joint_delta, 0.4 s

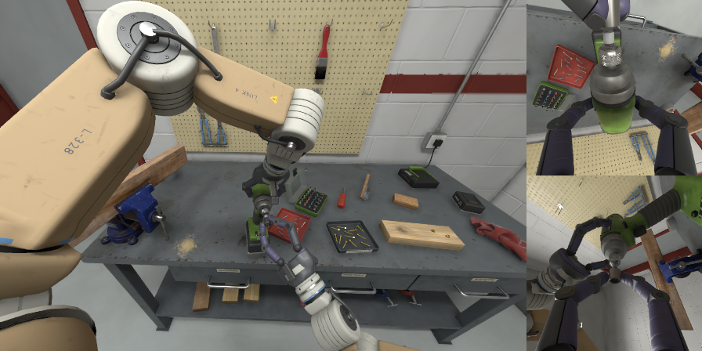R joints 57 -1 -119 82 59 -9 -92, 388 176 270, 47 83 31, -36 50 -79, 16, tips 0 -16 145, 0 16 147. L joints 129 3 -130 89 -75 20 108, 476 239 277, 25 37 -89, -57 80 17, 51, tips 0 34 146, 0 -34 147. Torso joints 559. Camera 100 42 627, 74 38 -55, 45 -89 0

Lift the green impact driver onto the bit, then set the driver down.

R499505497514505498490519t500491500i500510500 L504498500496496505493485t500471491i500545480
